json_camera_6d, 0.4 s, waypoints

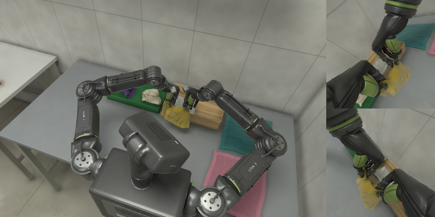R 111 -6 1056, -30 72 63, -13 -68 72, 1, tips 12 39 124, 22 52 126, 5 58 127, -12 47 122, -27 49 109. L 40 -26 1071, -4 75 66, -74 42 -53, 3, tips 20 -33 125, 22 -52 126, 5 -50 124, -13 -47 121, -27 -49 109. Base. Camera 972, 3 -67 -74
{"right": {"position": [0.111, -0.006, 1.056], "rotation": [-0.945, -0.138, -0.297, -0.126, -0.684, 0.719], "gripper": 0.001, "thumb": [0.012, 0.039, 0.124], "index": [0.022, 0.052, 0.126], "middle": [0.005, 0.058, 0.127], "ring": [-0.012, 0.047, 0.122], "little": [-0.027, 0.049, 0.109]}, "left": {"position": [0.040, -0.026, 1.071], "rotation": [0.676, 0.505, -0.537, -0.736, 0.424, -0.528], "gripper": 0.003, "thumb": [0.020, -0.033, 0.125], "index": [0.022, -0.052, 0.126], "middle": [0.005, -0.050, 0.124], "ring": [-0.013, -0.047, 0.121], "little": [-0.027, -0.049, 0.109]}, "base": [0.000, 0.000, 0.000]}

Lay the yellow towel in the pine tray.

{"right": {"position": [0.120, 0.013, 1.090], "rotation": [-0.942, -0.164, -0.293, -0.118, -0.656, 0.745], "gripper": 0.000, "thumb": [0.020, 0.073, 0.107], "index": [0.018, 0.030, 0.115], "middle": [0.004, 0.046, 0.121], "ring": [-0.012, 0.047, 0.122], "little": [-0.027, 0.050, 0.109]}, "left": {"position": [0.047, -0.007, 1.106], "rotation": [0.673, 0.489, -0.555, -0.737, 0.392, -0.550], "gripper": 0.000, "thumb": [0.019, -0.069, 0.108], "index": [0.018, -0.029, 0.116], "middle": [0.005, -0.042, 0.120], "ring": [-0.013, -0.047, 0.121], "little": [-0.027, -0.049, 0.109]}, "base": [0.000, 0.000, 0.000]}
